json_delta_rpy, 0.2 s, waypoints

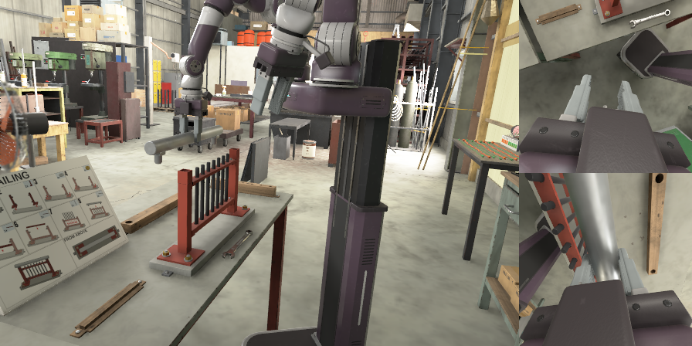R 426 -76 330, 0 0 -100, 86 -51 0, 37. L 298 401 472, 18 -30 -94, -85 -52 1, 42. Base. Camera 490 1166 527, -23 -94 -24, -97 22 5

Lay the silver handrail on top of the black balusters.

{"right": {"position": {"x": -24.6, "y": 12.8, "z": 3.2}, "rotation": {"roll": -0.1, "pitch": 0.0, "yaw": 0.1}, "grip": 0.29}, "left": {"position": {"x": -0.9, "y": 0.4, "z": 0.0}}}
